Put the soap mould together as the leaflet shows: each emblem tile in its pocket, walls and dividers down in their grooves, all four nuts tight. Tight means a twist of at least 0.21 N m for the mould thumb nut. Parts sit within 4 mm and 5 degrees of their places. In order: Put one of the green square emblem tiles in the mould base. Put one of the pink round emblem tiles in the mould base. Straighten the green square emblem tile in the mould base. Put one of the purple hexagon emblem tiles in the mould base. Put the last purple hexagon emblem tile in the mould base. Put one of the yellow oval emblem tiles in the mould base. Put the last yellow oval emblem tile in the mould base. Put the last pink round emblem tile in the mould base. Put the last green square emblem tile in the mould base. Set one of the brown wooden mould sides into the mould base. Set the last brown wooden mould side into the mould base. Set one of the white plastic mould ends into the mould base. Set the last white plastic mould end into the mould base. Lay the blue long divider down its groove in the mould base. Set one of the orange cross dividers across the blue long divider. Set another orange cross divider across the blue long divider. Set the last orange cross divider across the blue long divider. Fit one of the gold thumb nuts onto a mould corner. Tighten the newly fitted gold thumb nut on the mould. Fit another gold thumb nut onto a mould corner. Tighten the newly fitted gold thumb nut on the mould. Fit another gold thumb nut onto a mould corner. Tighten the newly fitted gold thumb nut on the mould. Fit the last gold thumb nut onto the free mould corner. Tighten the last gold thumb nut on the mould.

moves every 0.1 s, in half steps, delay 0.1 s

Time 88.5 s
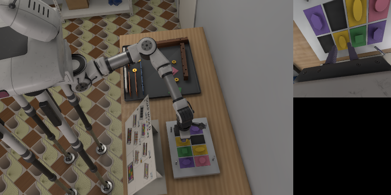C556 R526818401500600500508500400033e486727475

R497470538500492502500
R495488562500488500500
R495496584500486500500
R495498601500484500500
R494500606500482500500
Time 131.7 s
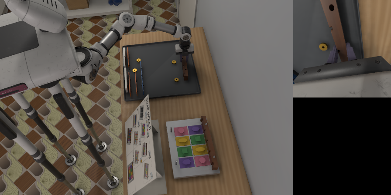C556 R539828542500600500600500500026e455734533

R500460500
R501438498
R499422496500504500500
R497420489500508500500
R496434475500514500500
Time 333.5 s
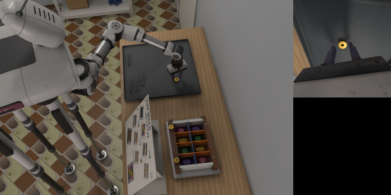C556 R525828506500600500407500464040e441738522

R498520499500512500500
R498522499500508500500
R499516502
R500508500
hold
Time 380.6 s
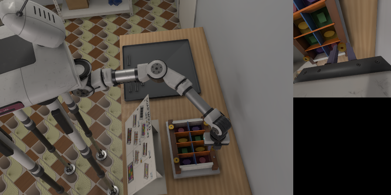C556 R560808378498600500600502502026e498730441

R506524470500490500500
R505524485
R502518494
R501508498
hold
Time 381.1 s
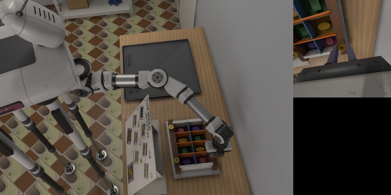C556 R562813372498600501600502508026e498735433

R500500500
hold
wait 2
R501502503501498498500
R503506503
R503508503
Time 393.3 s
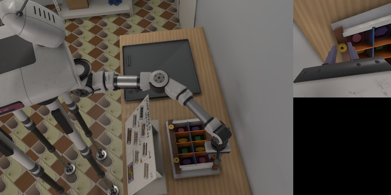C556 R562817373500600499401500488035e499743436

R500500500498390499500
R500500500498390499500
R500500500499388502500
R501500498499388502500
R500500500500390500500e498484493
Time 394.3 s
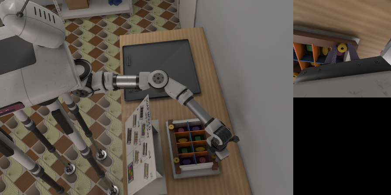C556 R562817373500600501548500413035e499739434

R500498500500388500500
R500500500500390500500
R500500500498390499500
R500500500497392501483
R500500500499408502500
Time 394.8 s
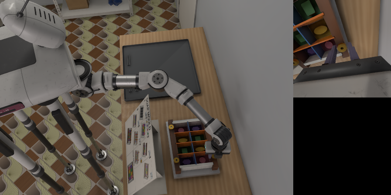C556 R562817373500600501600500507035e499737433

R500500500500428500500
R500500500500460500500
R500500500500486500500
hold
hold
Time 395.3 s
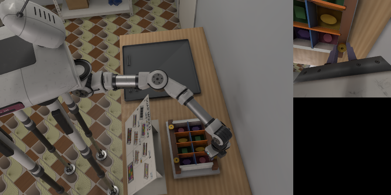C556 R562817373499600501587500549026e498736432

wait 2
R500500500500528500500
R500500500500558500500
R500500500500584500500
R500500500500602500500
R502500501501608498500
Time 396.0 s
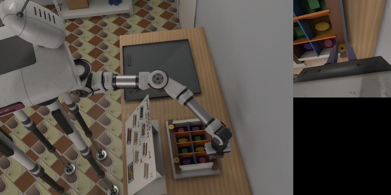C556 R562817372499600500600501503026e499737433

R501500503501610498500
R502500501503610499500
R502500501503612499500
R502500501501612498500
R502500501501610498500
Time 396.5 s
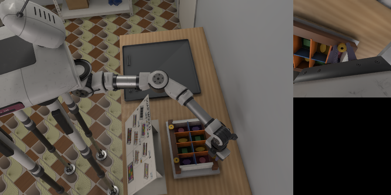C556 R562817372500600501554501416026e499739434

R502500501501610498500
R502500501500610500500
R502500501500610500500
R502500501501610498500
R502500501501612498500
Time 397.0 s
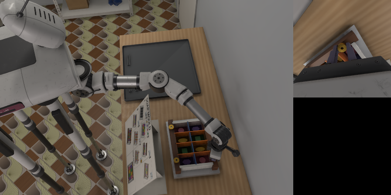C556 R562817372500600500456500410026e499741435

R502500501501612498500
R502500501501610498500
R502500501503610499500
R502500501503610499500
R502500501501612498500
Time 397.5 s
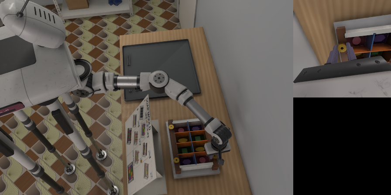C556 R562817372500600499400500491026e499743436

R500500500501612498500
R500500500501610498500
R500500500501610498500
R500500500501610498500
R500500500501612498500
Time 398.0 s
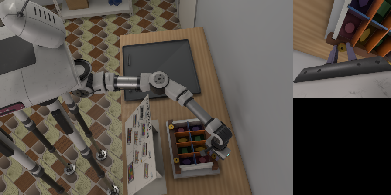C556 R562818372499600499441500581026e499745436

R500500500501612498500
R500500500501610498500
R499500502500608500500
R499500502500592500500
R499500502500566500515
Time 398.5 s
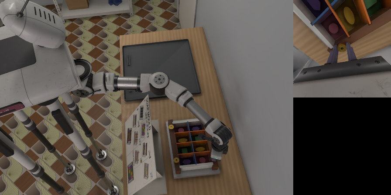C556 R562818372499600500537500593026e499746436

R499500502500514500509
R500500500500460500500
R500500500500418500500
R500500500500398500500
R500500500497390501500
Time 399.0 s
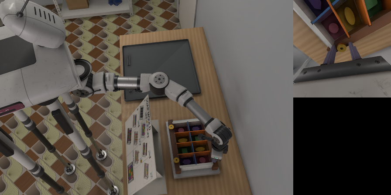C556 R562818373499600500516500599036e499746436

R500500500497388501500
R500500500500388500500
R501500498500390500500e501486496
R500500500500390500500
R500500500498390499500
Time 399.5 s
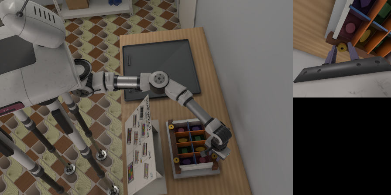C556 R562818372500600499424500564035e499744436

R500502500497390501500
R502500501497388501500
R500500500500388500500
R498500499500390500500
R500498500498390499500
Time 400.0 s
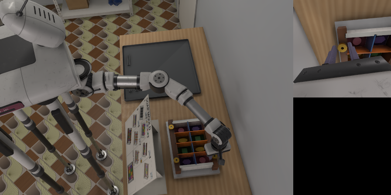C556 R562818373501600500406501467035e499742436

R502498501498390499500
R500500500499390502500
R498500499499390502500
R500500500500388500500
R500500500498388499500
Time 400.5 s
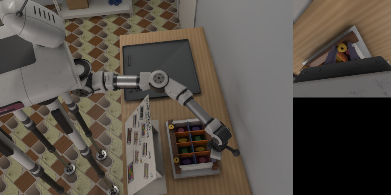C556 R562818373501600500479501402035e499741435

R500500500498390499500
R500500500499390502500
R500500500499390502500
R500500500500390500500
R500500500500388500500
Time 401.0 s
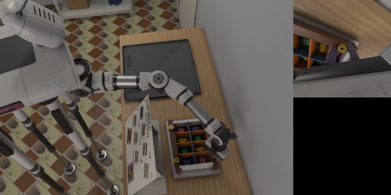C556 R562818373500600501573501432035e499740434

R498500499498388499500
R500500500498390499500
R500500500499392502483
R500500500499408502500
R500500500500430500500
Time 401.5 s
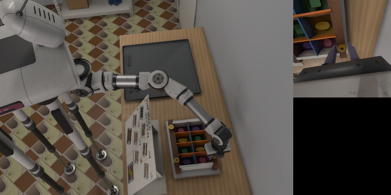C556 R562818373499600501597501526035e499738433

R500498500500460500500
hold
R500498500500498500500
hold
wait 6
R500496500500528500500
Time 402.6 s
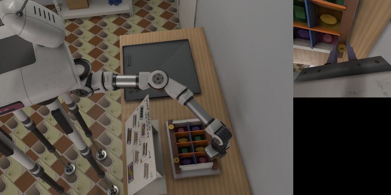C556 R562818373499600501587500549027e499737433

R500498500500558500500
R500498500500584500500
R502498501501600498500
R502498501501608498500
R502498501501610498500
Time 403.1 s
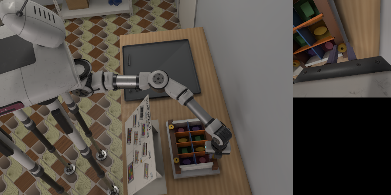C556 R562818373499600500599501484027e499738433

R502498501501612498500
R502498501501612498500
R502498501501610498500
R502498501501610496500
R502498501501612496500
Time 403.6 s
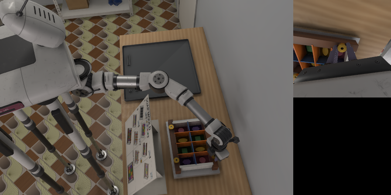C556 R562818372500600501537501407027e499741434

R502498501501612498500
R502498501500610500500
R502498501501610498500
R502498501501612498500
R502498501503612499500
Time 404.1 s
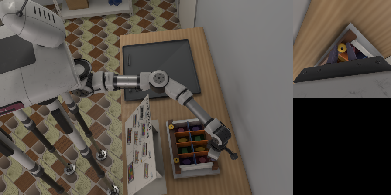C556 R562818372501600500439500421027e499742436

R502498501503610499500
R502498501501610498500
R502498501501612498500
R501498503501612498500
R502498501501610498500
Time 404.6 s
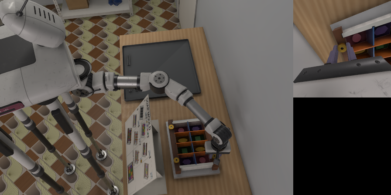C556 R562818372500600499401500513027e499744436

R502498501501610496500
R502498501501612496500
R502498501501612498500
R501498503501610498500
R501498503501610498500
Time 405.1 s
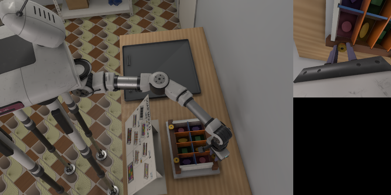C556 R562818372499600499460500592027e499745436

R501498503501610498500
R499498502501608498500
R499498502501594498500
R499498502501568498515
R501498503500514500508
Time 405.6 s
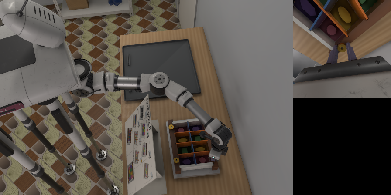C556 R562818372499600500550501587027e499746436

R501498503500462500500
R501498503500422500500
R500498500500400500500
R499502497499394502500
R499502497499394502500
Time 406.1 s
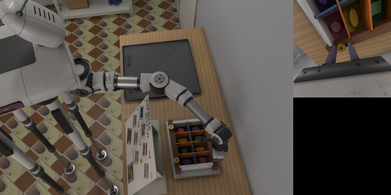C556 R562818373500600500499500600035e499745436

R500500500500394500500
R498500499500394500500
R500500500498394499500
R500500500498394499500e501490504
R499500502497394501500
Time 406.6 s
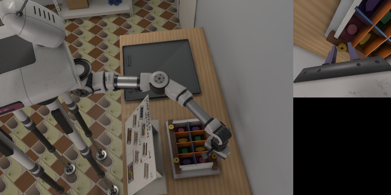C556 R562818372500600499416501554035e499745436

R500498500497394501500
R500500500499394502500
R500500500500394500500
R500500500500394500500
R500500500500394500500
